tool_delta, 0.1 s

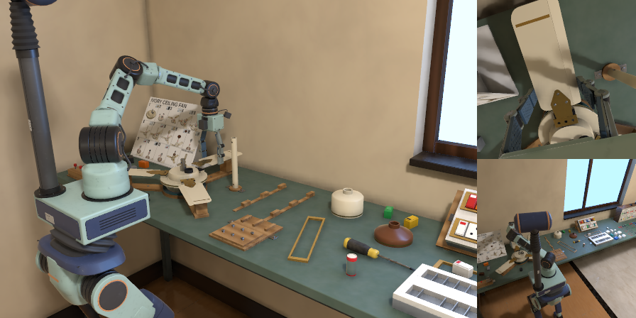R -125 596 1824, 0 100 -1, 74 0 -67, 84. Base. Camera 689, -1 31 95, 100 3 0

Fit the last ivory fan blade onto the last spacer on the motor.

R500500504500501500496
